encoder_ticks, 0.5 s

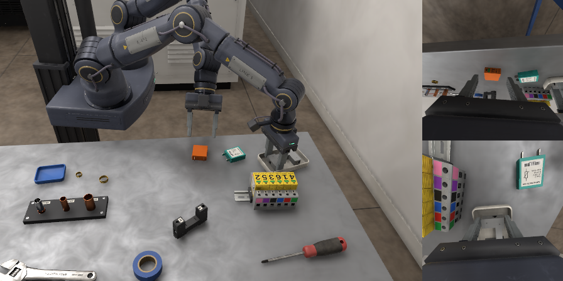R joints 1 61 -41 50 18 68 127, 618 -392 874, 0 0 -100, -44 90 0, 53. L joints -34 69 21 78 -12 22 -40, 399 -321 899, -1 -64 -77, 100 -1 0, 64. Torso joints 512. Camera 444 -1119 1525, -1 77 -63, 100 5 4
2058,2745,1583,2620,2249,2826,3495,53,1666,2836,2291,2931,1909,2299,1589,64,512

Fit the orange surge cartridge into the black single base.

2053,2735,1581,2621,2247,2836,3496,53,1660,2852,2289,2918,1908,2297,1589,64,512
